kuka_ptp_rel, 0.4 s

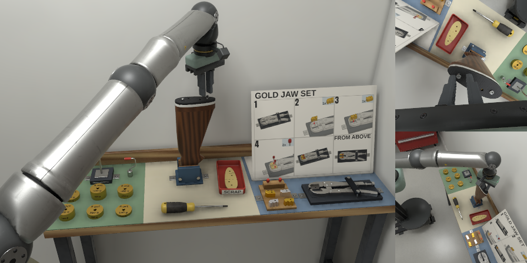R joints 41 64 34 24 -31 92 -62, 634 -411 324, 4 -3 -100, -56 83 -5, 17. Torso joints 576. Camera -435 -286 821, 86 -8 -51, -10 -100 -1

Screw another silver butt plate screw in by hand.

PTP_REL {A1 0.33, A2 1.54, A3 2.66, A4 -1.54, A5 -2.70, A6 0.25, A7 -50.69}
